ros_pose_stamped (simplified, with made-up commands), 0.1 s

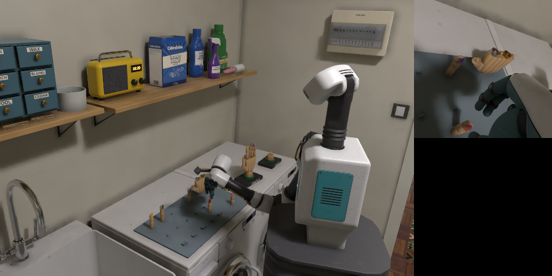R 436 -380 959, 0 0 -100, 49 -87 0, 30, tips 15 24 124, 24 69 125, 6 69 125, -10 40 66, -22 39 60. Base. Camera 141 981 1761, 21 -91 -35, -97 -24 3
pose: {position: {x: 0.4356, y: -0.3799, z: 0.9588}, orientation: {x: -0.968, y: -0.252, z: -0.001, w: 0.002}}
gripper: {position: 0.0295}
thumb: {thumb_x: 0.0150, thumb_y: 0.0244, thumb_z: 0.1244}
index: {index_x: 0.0236, index_y: 0.0690, index_z: 0.1253}
middle: {middle_x: 0.0062, middle_y: 0.0687, middle_z: 0.1253}
ring: {ring_x: -0.0098, ring_y: 0.0404, ring_z: 0.0659}
little: {little_x: -0.0215, little_y: 0.0389, little_z: 0.0596}
base: {forward: 0.0000, left: 0.0000, turn_left: 0.000}

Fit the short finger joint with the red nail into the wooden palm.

pose: {position: {x: 0.4346, y: -0.3795, z: 0.9452}, orientation: {x: -0.967, y: -0.256, z: -0.001, w: 0.002}}
gripper: {position: 0.0297}
thumb: {thumb_x: 0.0143, thumb_y: 0.0246, thumb_z: 0.1244}
index: {index_x: 0.0235, index_y: 0.0683, index_z: 0.1255}
middle: {middle_x: 0.0061, middle_y: 0.0680, middle_z: 0.1254}
ring: {ring_x: -0.0099, ring_y: 0.0405, ring_z: 0.0659}
little: {little_x: -0.0214, little_y: 0.0389, little_z: 0.0596}
base: {forward: 0.0000, left: -0.0001, turn_left: 0.000}
